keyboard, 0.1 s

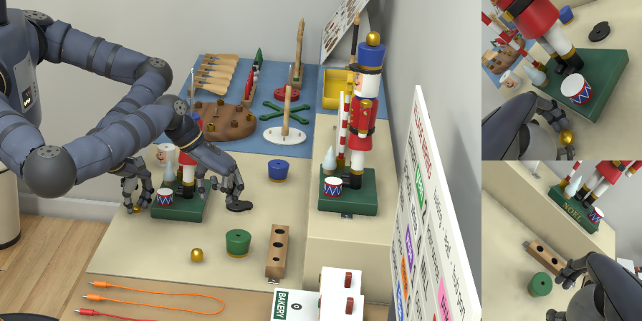R -9 810 1540, 0 100 0, 100 0 -2, 37, tips 16 21 125, 24 73 126, 7 73 125, -10 40 66, -21 39 60. L -203 939 1714, 0 100 -1, -57 -1 -82, 25, tips 14 -27 125, 24 -67 125, 6 -66 125, -10 -40 66, -21 -39 59. Base. Camera 953, 2 42 90, 100 -5 0

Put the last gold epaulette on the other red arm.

L> x19 thumb 0 -2 0 index 0 1 0 middle 0 2 0
